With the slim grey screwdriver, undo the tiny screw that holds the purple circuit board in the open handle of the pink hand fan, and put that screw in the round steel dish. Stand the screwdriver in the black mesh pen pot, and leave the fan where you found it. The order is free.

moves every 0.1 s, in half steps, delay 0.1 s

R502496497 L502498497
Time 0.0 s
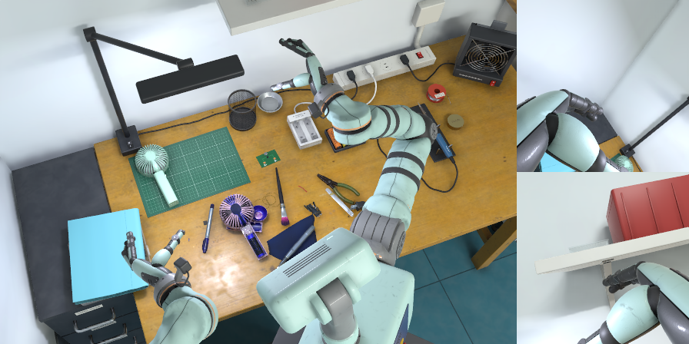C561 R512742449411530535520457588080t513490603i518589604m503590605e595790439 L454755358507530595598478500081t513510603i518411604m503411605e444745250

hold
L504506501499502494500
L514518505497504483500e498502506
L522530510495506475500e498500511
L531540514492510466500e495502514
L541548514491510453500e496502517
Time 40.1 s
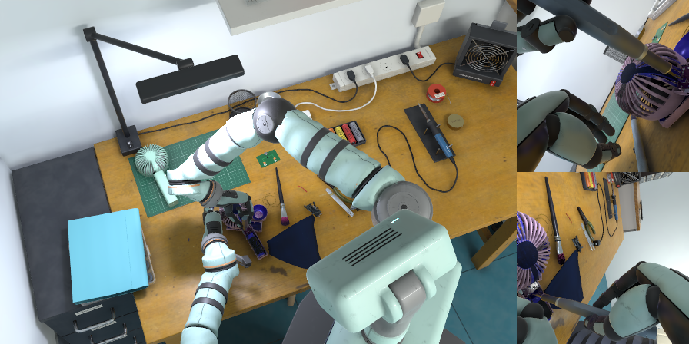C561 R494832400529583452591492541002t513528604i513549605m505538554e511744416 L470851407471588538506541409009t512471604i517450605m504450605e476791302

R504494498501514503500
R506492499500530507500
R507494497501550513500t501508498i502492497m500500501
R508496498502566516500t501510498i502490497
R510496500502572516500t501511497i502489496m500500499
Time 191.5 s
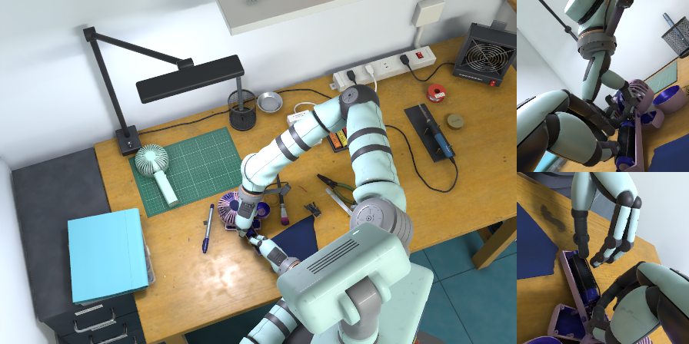C561 R494858407497599511459509409000t516533590i516544592m505537556e559771445 L503854393458579545566561455007t513470604i517450605m504450605e491827304

hold
R501492498 Lt496520502
hold
hold
hold
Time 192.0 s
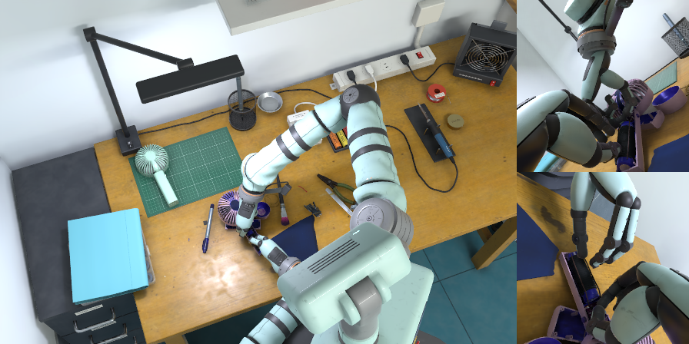C561 R495858407498599511459509409000t516533590i516544592m505537556e559770445 L503854393459579545566560455008t513471604i517450605m504450605e491827304

Rt499504497i501496499 Lt495520501
Rt499503498m500500499
R499496497
Rt499502499 L498506496
R499494497
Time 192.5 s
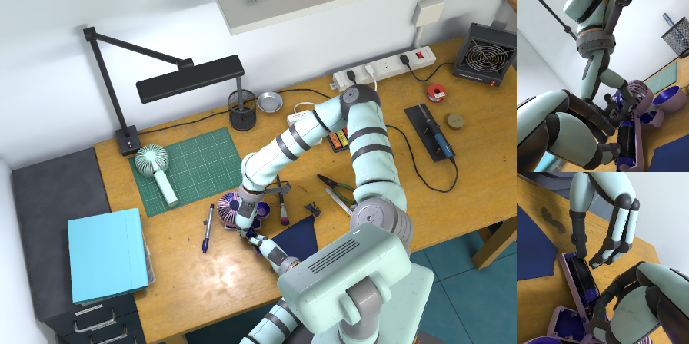C561 R495857407498599511459509409000t516534589i516544593m505537556e559770445 L503854393458579545566560455009t513472604i517450605m504450605e491827304

R499490497 Lt495518502
R501486498
R501484498 Lt496517502
R501480496 Lt496516502
R501478496
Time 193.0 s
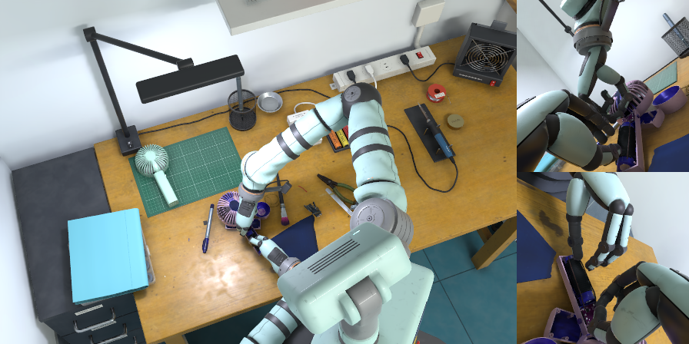C561 R495855407498599512459510409000t515534589i516543593m505537555e559769445 L503854393459579545566560455010t513473604i517450605m504450605e491827303

R501478496i500496497 Lt496515502
R501480496t500503500
R499484497m500501499 Lt496514502
R499488497i501496497
hold
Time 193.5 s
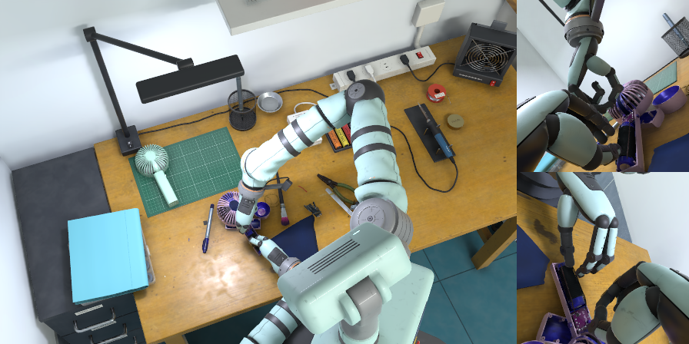C561 R495850407498599512459510409000t514534589i516543592m505537555e561766445 L503854393459579545566560455010t513472604i517450605m504450605e491827303

R501496498i501495496m500500499 Lt496513503
Rt501503499
Lt496513502
Rm500500499
hold
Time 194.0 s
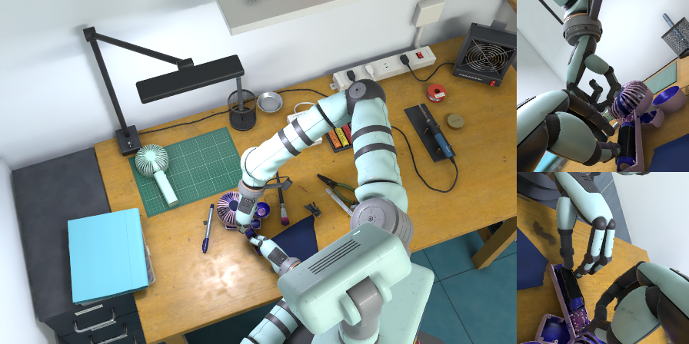C561 R495849407498599511459510409000t514535589i516543593m505537554e561766445 L503854393459579545566560455009t512471605i517450605m504450605e491827303

R500500500
Ri501494496 Lt497513502
R498498499
R498498499t501504498
hold
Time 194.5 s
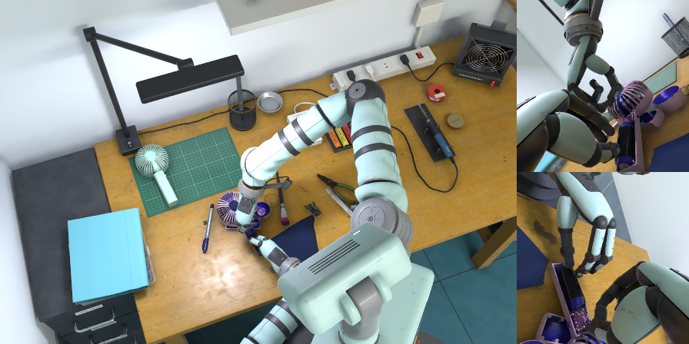C561 R495850407498599511459509409000t514535589i516543593m505537553e561766445 L503854393459579545566560455008t512471605i517450605m504450605e491827303

Lt497513501
R503496499
R508492503500502500500i502493495 L497504498
R516486508497508501500 L497500498t498513502
R527480514496514499500 L498496496
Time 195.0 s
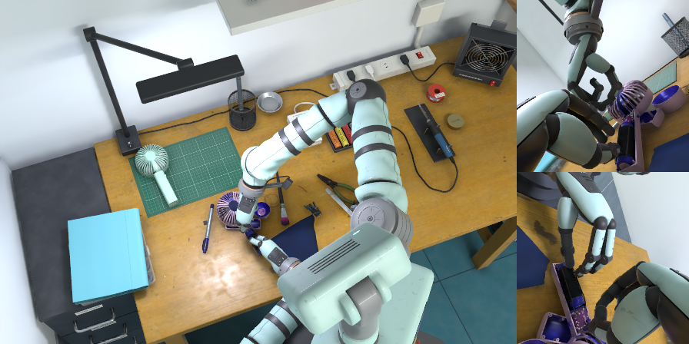C561 R495849407498599511458509410000t515535589i516543593m505537553e562766445 L503854393459579545566560455009t512472604i517450605m504450605e491827303

R536474515496518499500 L499492494
R543472512496520499500t501505498 L500490493
R544474506494522501500 L502490494t498506500
R544476499493524500500 L501492496500502500500t500498500
R544478492494524498500t501505497 L501494496t501491499
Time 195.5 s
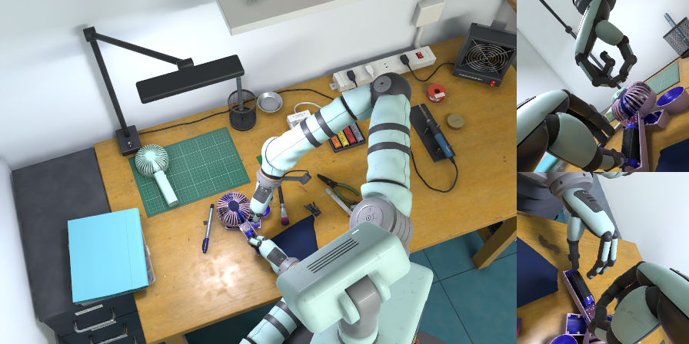C561 R505843411499600507443505418000t515535589i516543593m505537553e575758443 L503852392459579545566560455020t511482606i517450605m504450605e490828303

R543482483493526500500 Lt502490499
R539486478493524500500
R533488476494520498500 Lt501496499
R523492480496514499500
R515496486497508501500
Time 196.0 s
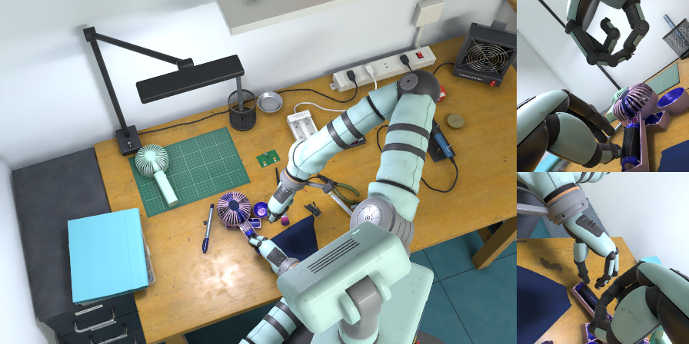C561 R516839407500600501426501433000t515534589i516543592m505537553e587750439 L503852392459579545566560454010t512472605i517450605m504450605e490827302

R507496490498504499500
hold
R501498496500500500500
hold
hold
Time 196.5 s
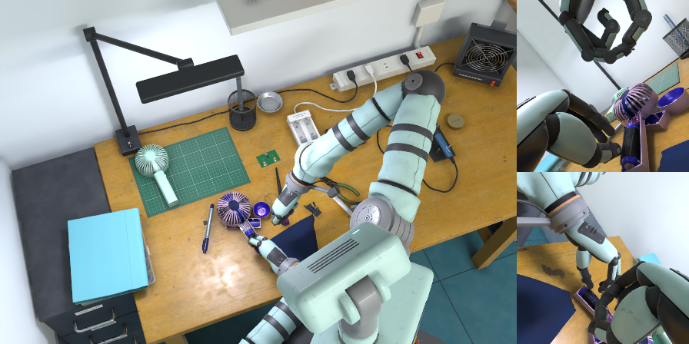C561 R518839405500600500423500436000t515534589i516543592m505537553e588749438 L502852392459579545566560454009t513471604i517450605m504450605e489827302

hold
hold
R501496496
hold
hold
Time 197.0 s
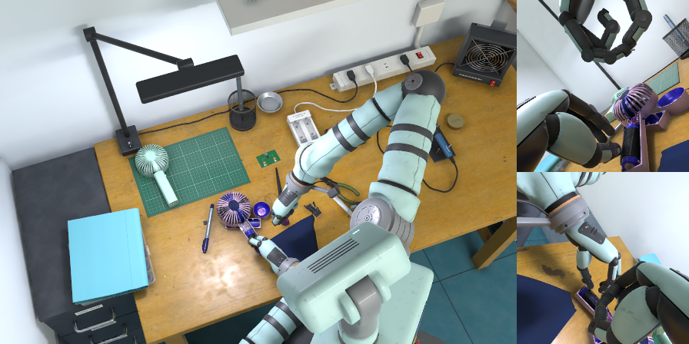C561 R518839405500600500423500436000t515534589i516543592m505537553e588749438 L503852392459579545566560454009t513471604i517450605m504450605e490827302

R502498504500504500500 L500490493
R502498511500508500500 L498480489
R504496522500512500500 L495466479
R505496535502518501500 L493456468t500503500i500497500m500497500
R507496551502528501500 L489454456500502500500t500509500i500492500m500491500
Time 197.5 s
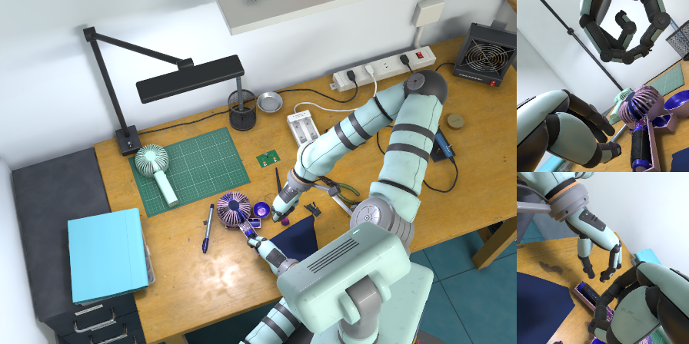C561 R519839408500600499420500440000t515534589i516543592m505537553e590748437 L502848390459579545566560454009t513471604i517450605m504450605e488828300

R508496563500532500500 L483454447500504500500t500514500i500487500m500486500e467504463
R507496568500534500500 L477458441500504500500t500517500i500483500m500484500e460500459
R508496571501536498500 L475464437500504500500t500515500i500485500m500486500e460500451
R509496569501536498500 L474470434498506499500e458498445
R509496569502534501500 L472476430498508499500e456494441
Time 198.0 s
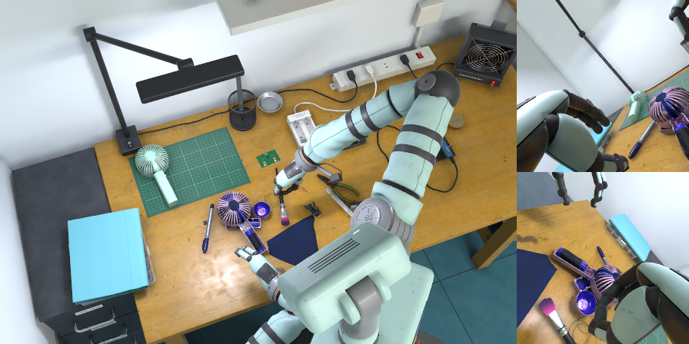C561 R521838426500600499405500467000t515534589i516543592m505537553e594744434 L497837375462580547564559451044t513489605i517432606m504432605e478829289

R507496568502534501500 L473478433498508499500i500499500e456490441
R510496567502534501500 L476480440498506499500e462486445
R509496569502534501500 L480482450500504500500
R509496569501534498500 L485486461500504500500
R508498571501534498500 L491492474
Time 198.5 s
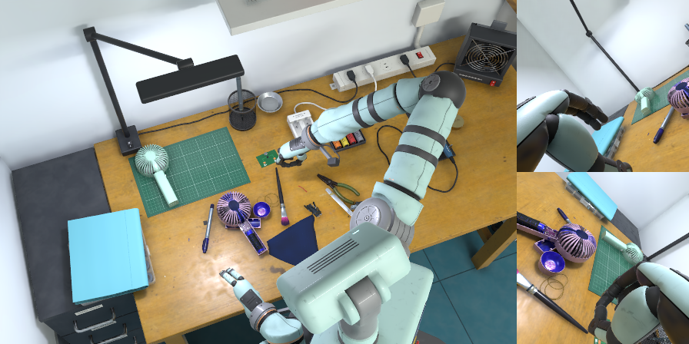C561 R523838445499600499400499500000t515534589i516543592m505537553e596743433 L489831359466581549561558446053t513494605i517428605m503428605e467826273

R504500573502534501500 L494494484
R500504575502534501500 L497496491500500500500
R497508575503534499500
R493510578503534499500
R488512581502532501500
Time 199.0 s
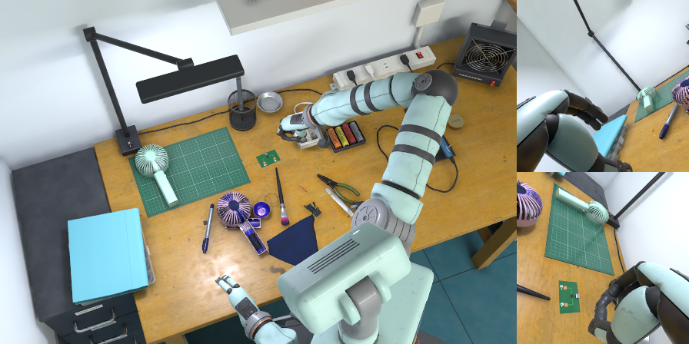C561 R523840466500600500405500532000t515535589i516543592m505537553e592745435 L488830355467581549561558445053t513494605i517428605m503428605e465825269

R486514585502532501500
R483518585501532498500
R480520583503530499500
R478522579503526499500
R479520570503522499500
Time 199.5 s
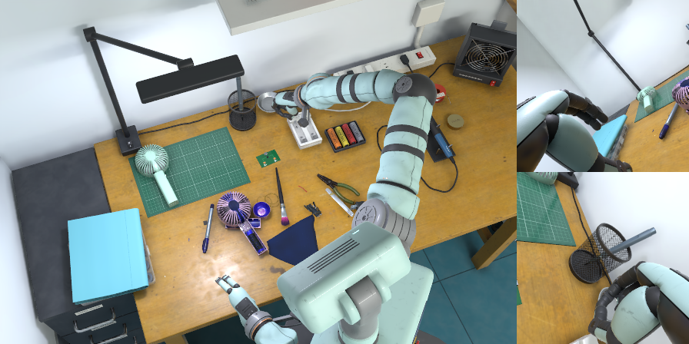C561 R519845489500600499419500559000t515535589i516543592m505537553e585757441 L488830355467581549561558445053t513494605i517428605m503428605e465825269

R480518559503518499500e456542511
R480516540503512499500
R480516525
R485512514
R492506509
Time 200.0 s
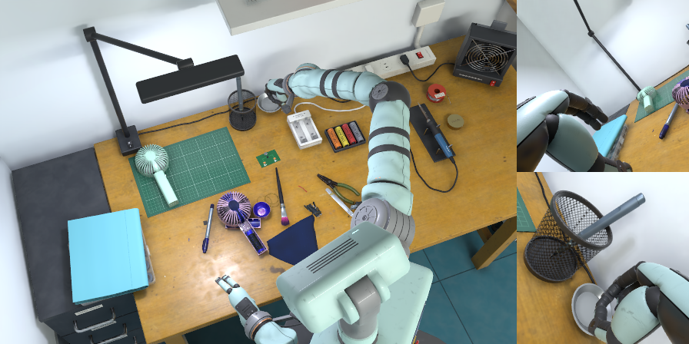C561 R513851504500600499429501570000t515535589i516543592m505537553e574768444 L488830355467581549561558445053t513494605i517428605m503428605e465825269

R496500502
hold
hold
hold
hold
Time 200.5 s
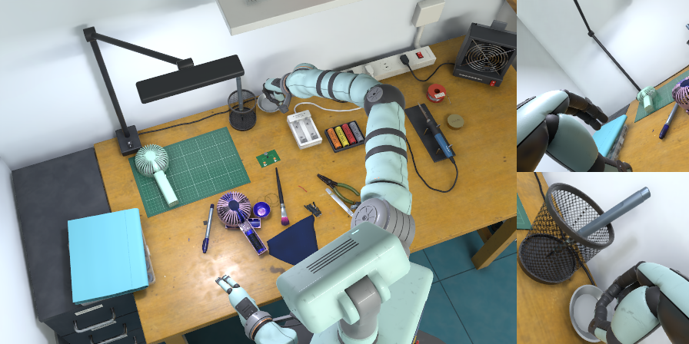C561 R512853505500600500428500570000t515535589i516543592m505537553e573770445 L488830355467581549561558445053t513494605i517428605m503428605e465825269

R499494497
hold
R501494498
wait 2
R501500498
R499506502
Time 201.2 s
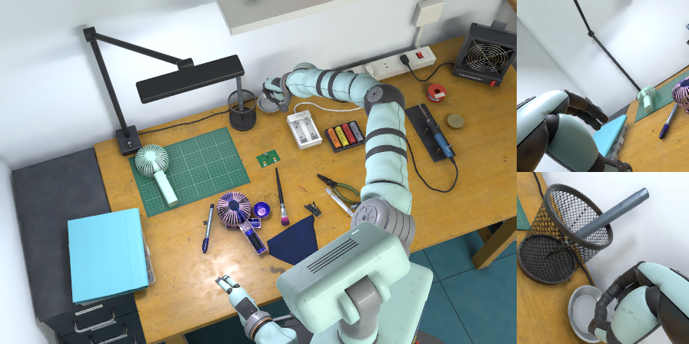C561 R512852506500600500428500570000t515535589i516543592m505537553e573770445 L488830355467581549561558445053t513494605i517428605m503428605e465825269

R498514506
R497518508
R497520508
R498520506
R501516503502502501500
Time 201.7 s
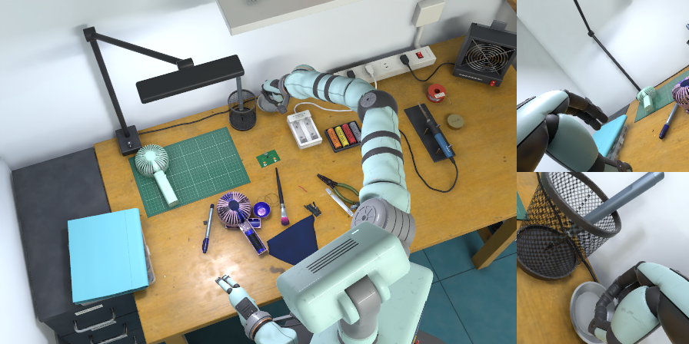C561 R511858508500600500428500570000t515535589i516543592m505537553e570776445 L488830355467581549561558445053t513494605i517428605m503428605e465825269

R500514500
R501510498
R501504498
hold
hold
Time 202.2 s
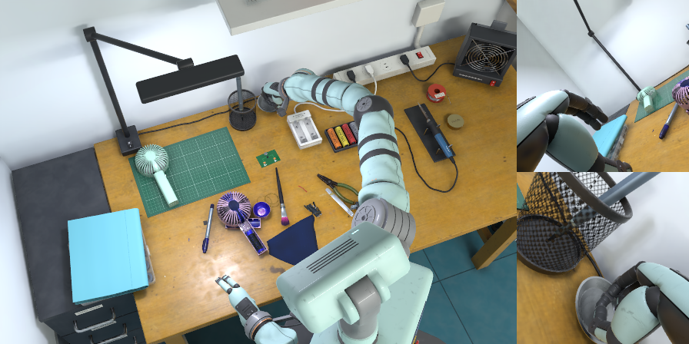C561 R511862509500600500429500570000t515535589i516543592m505537553e568780444 L488830355467581549561558445053t513494605i517428605m503428605e465825269

hold
Rt501503499i501496498
Rt499500500i500499500
Rt500499500i500501500
Rt500498500i500502500
Rt500497500i499503500
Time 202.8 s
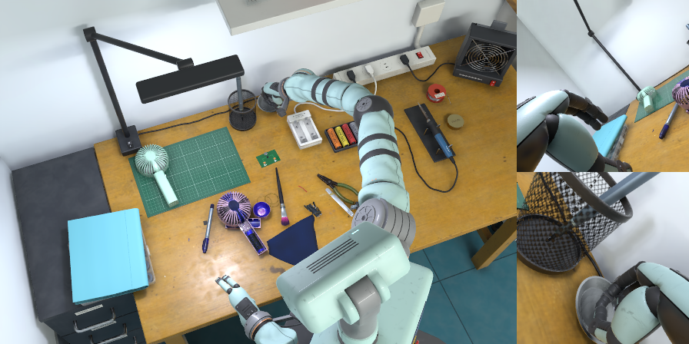C561 R511862509500600500429500570000t514534589i516543592m505537553e568780444 L488830355467581549561558445053t513494605i517428605m503428605e465825269

Rt500495500i499507500m500500502
Rt500494501i499508500m500500505
Rt500496501i499506499m500498504
Rm500499506
Rm500500505
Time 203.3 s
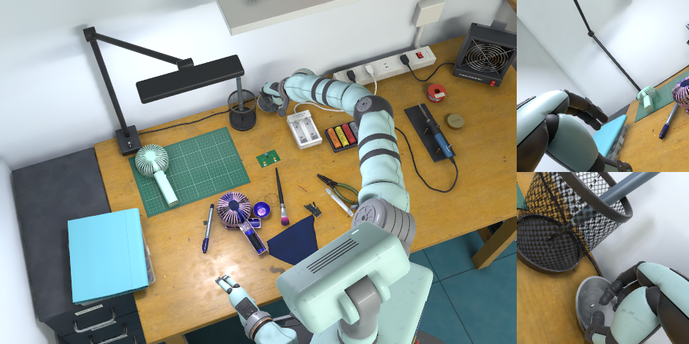C561 R511862509500600500429500570003t514528590i515552592m505536557e568780444 L488830355467581549561558445053t513494605i517428605m503428605e465825269

Rt500499500
hold
Rm500500501
Ri500499500
hold
R501492496
R502484494
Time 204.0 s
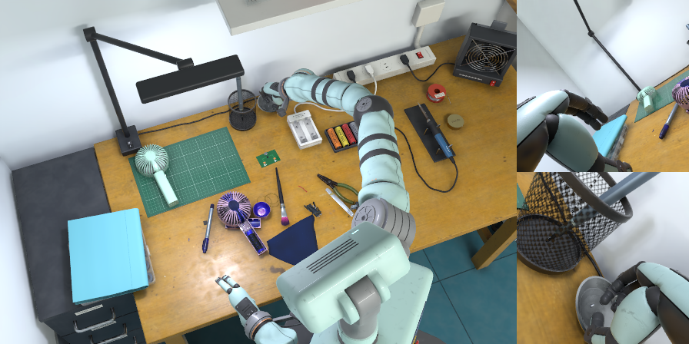C561 R511862509500600500429500570005t514527590i515552592m505536562e568780444 L488830355467581549561558445053t513494605i517428605m503428605e465825269

R506470492
R508456488
R513448477503502502500
R522446467507506504500
R528448459507508507500t500494501i499506500
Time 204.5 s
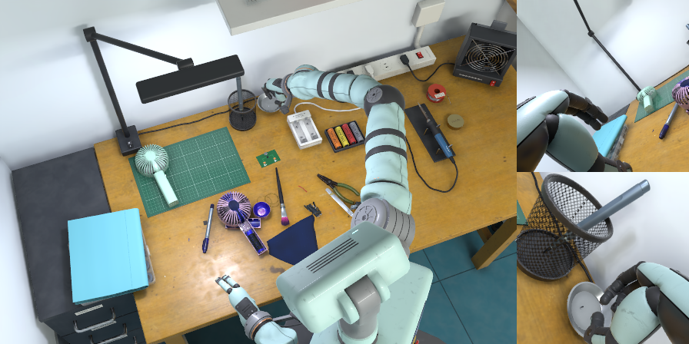C561 R514852506499600503430497571005t514527590i515552592m505536562e573771445 L488830355467581549561558445053t513494605i517428605m503428605e465825269

R530454453509508508500t499489501i498511500
R530460448509510508500t499485501i498516500
R533464445512512511500t499487502i499515502
R535464442515512513500t499490502
R533462440514512515500
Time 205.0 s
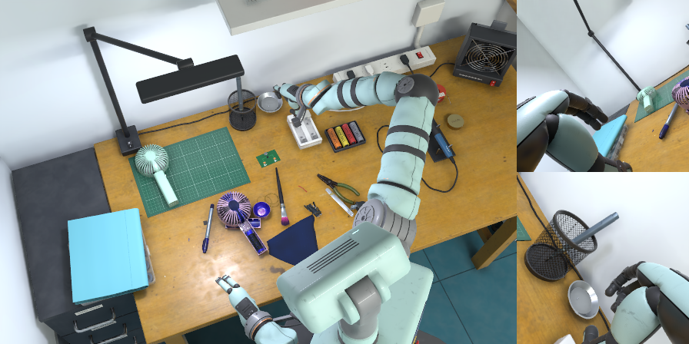C561 R522841493491599514438483577029t513511592i513570593m505536562e587755440 L488830355467581549561558445053t513494605i517428605m503428605e465825269

R532462442514512515500
R530466445514512512500
R527470453512510511500
R523476462509508508500
R517482471505506506500
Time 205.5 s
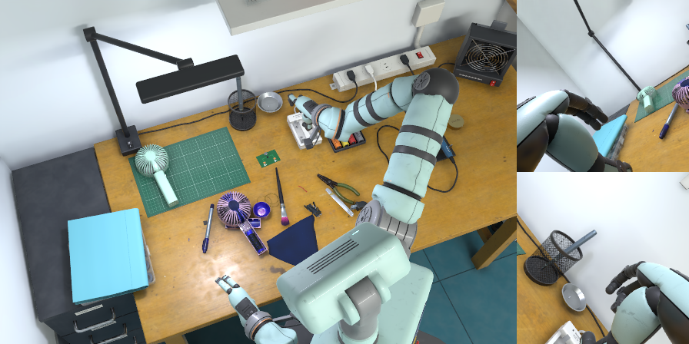C561 R529832479482594528449466579034t513507593i513572594m505536562e593742434 L488830355467581549561558445053t513494605i517428605m503428605e465825269

R513488480505504503500
R508492488503502502500
hold
hold
hold
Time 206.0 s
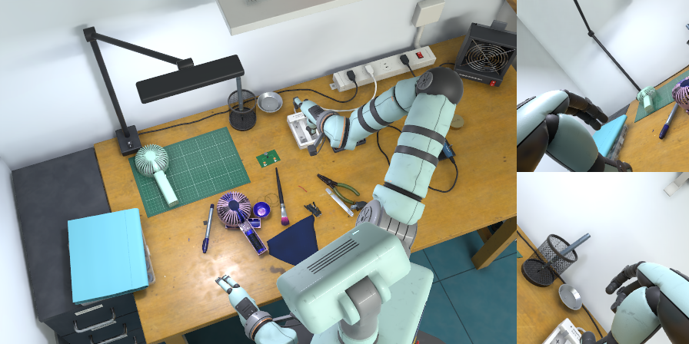C561 R531831476480593532453463580034t513507593i513572594m505536562e593739432 L488830355467581549561558445053t513494605i517428605m503428605e465825269

hold
hold
hold
hold
hold
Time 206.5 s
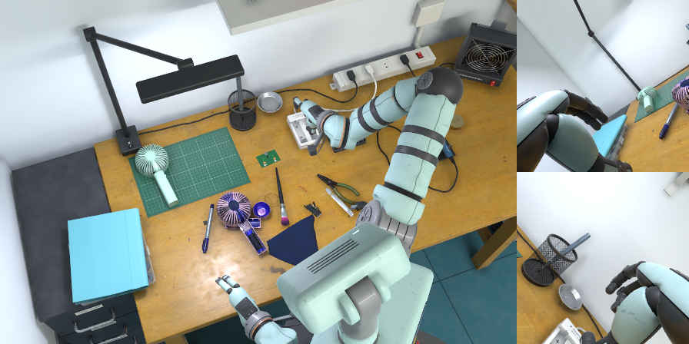C561 R531831476480593532452463580034t513507593i513572594m505536562e593739432 L488830355467581549561558445053t513494605i517428605m503428605e465825269

hold
hold
hold
hold
hold
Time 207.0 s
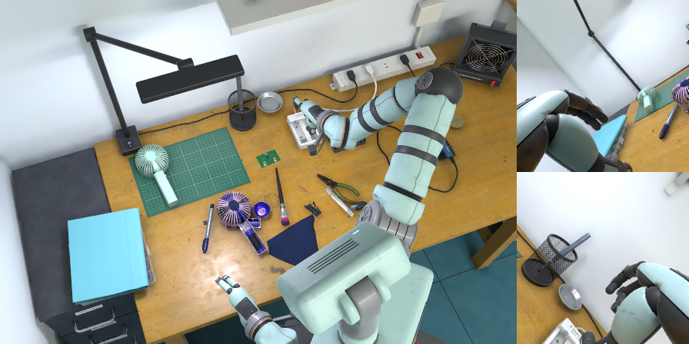C561 R531831476480593532452463580034t513507593i513572594m505536562e593739432 L488830355467581549561558445053t513494605i517428605m503428605e465825269

done
